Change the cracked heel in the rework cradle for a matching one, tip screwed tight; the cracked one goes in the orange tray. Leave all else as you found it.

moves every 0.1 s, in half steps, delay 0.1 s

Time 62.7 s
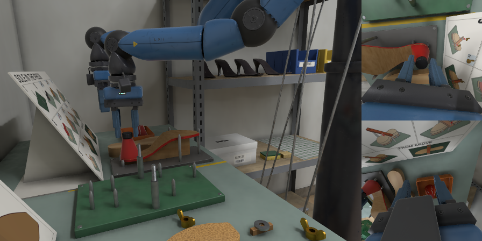C513 R434536455500600500463500593056e513481466 L463547407500600500402500480036e540481385

L501500502500384500500
L500500500500382500500
L500498500500384500500
L500498500500384500500
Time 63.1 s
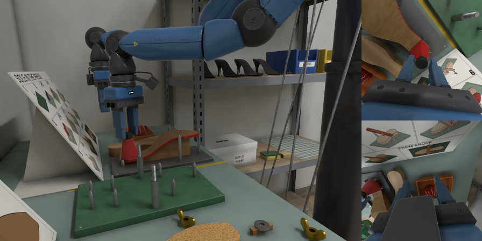C513 R434536455500600500463500593056e513481466 L463547408499600500455500411036e540481385

L502500499500384500500
L502500499502384499500
L500500500502384499500
L500500500500384500500
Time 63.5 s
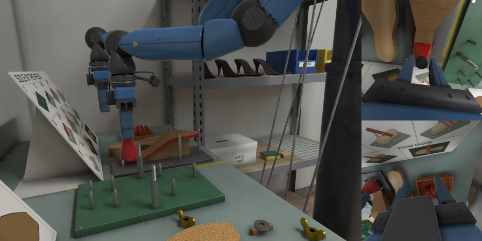C513 R434536455500600500463500593056e513481466 L463547408500600500541500409036e540481385

L500500500500384500500
L502500499500384500500
L500498500500384500500
L500498500500382500500
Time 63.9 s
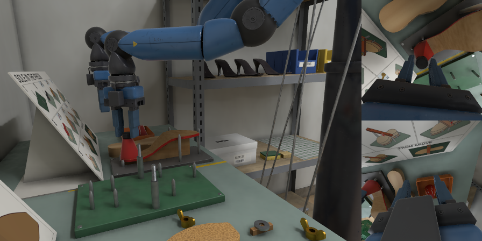C513 R434536455500600500463500593056e513481466 L463547407500600500597500475036e540480385

L501498502500382500500
L503500501500384500500
L502500499500384500500
L500500500500392500464
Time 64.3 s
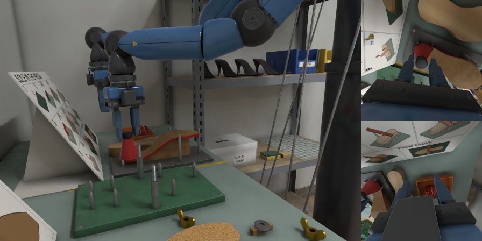C513 R434536455500600500463500593056e513481466 L463547408500600500586500552036e540480385

L500500500500434500500
L500500500500478500500
hold
hold
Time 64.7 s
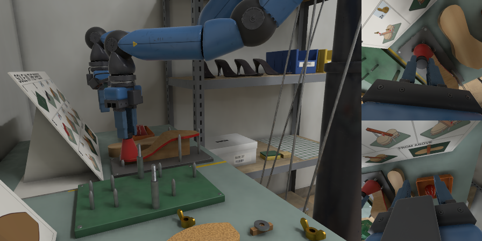C513 R434536455500600500463500593056e513481466 L463547408500600500548500587026e540480385

hold
L500498500500508500500
L500498500500550500500
L500500500500594500500
L500500500500612500500
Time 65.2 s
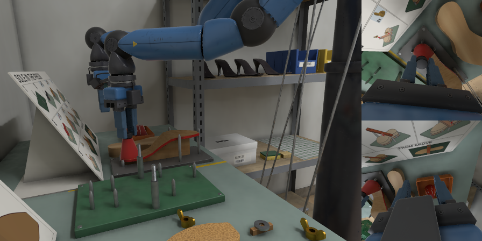C513 R434536455500600500463500593056e513481466 L463547408500600500555500583026e539480385

L500500500500616500500
L500500500500616500500
L500500500500616500500
L500500500500618500500
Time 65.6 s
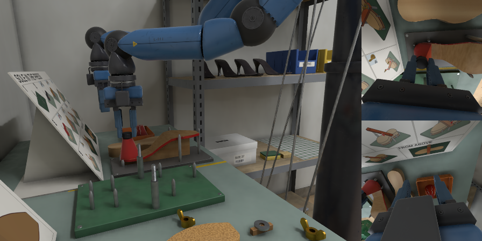C513 R434536455500600500463500593056e513481466 L463547408500600500599500513026e539480386

L500500500500618500500
L500500500500616500500
L500500500500616500500
L500500500500616500500
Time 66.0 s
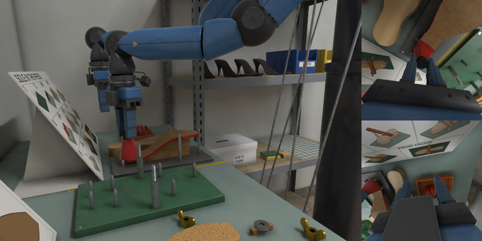C513 R434536455500600500463500593056e513481466 L463547408500600500563500423026e539480386

L500500500500616500500
L500500500500616500500
L500500500500618500500
L500500500500616500500
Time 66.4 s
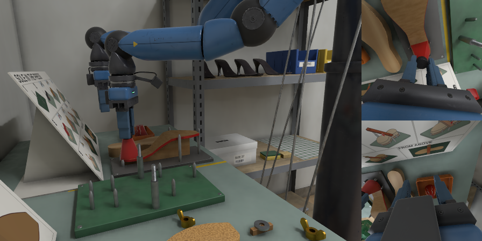C513 R434536455500600500463500593056e513481466 L463547408500600500479500402026e540480385

L500500500500616500500
L502500499500616500500
L502500499500616500500
L500500500500616500500
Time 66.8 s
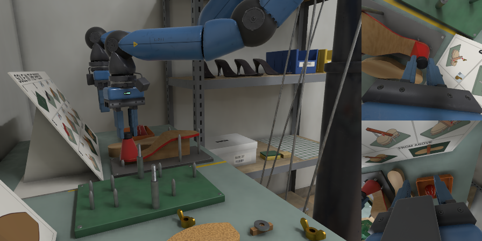C513 R434536455500600500463500593056e513481466 L463547408500600500411500455026e540480385

L500500500500616500500
L500500500500618500500
L500500500500618500500
L500500500500616500500
